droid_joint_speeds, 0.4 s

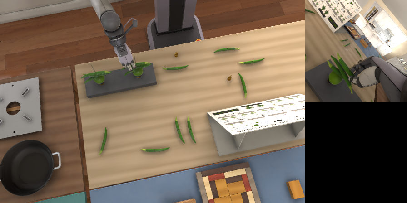R joints 146 85 37 104 -89 -52 11, 501 -341 148, 4 7 -100, 99 14 5, 6, tips 12 30 104, 20 50 105, 5 48 105, -9 36 47. Torso joints 710. Base. Camera 984 -310 1109, -31 3 -95, 19 98 -3

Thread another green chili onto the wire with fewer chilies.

[0.00, 0.00, 0.00, 0.00, 0.00, 0.00, 0.00, 1.00, 0.000, 0.000, 0.000, 0.000, 0.000, 0.000, 0.000, 0.000, 0.000, 0.000, 0.000, 0.000, 0.000, 0.000, 0.000, 0.000]
